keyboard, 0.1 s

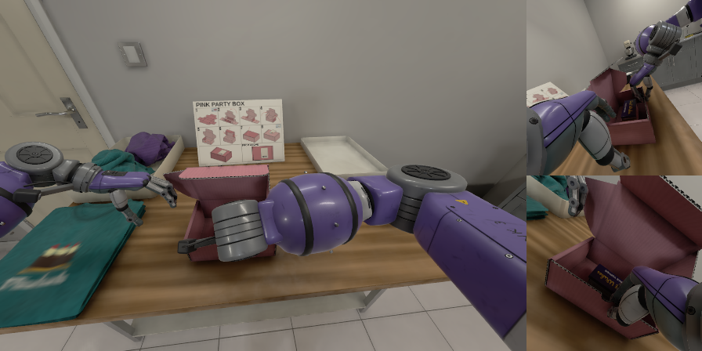R -56 397 258, -1 100 1, -7 -1 100, 0, tips 15 40 123, 21 52 124, 5 52 124, -13 52 122. L -269 329 302, 37 92 -10, -85 29 -45, 72, tips 15 -3 124, 21 -90 125, 4 -90 125, -12 -91 122. Base. Camera 464, 0 59 81, 100 0 0

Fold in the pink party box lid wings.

R> f1 L> a6 r2 k2 q3 l2
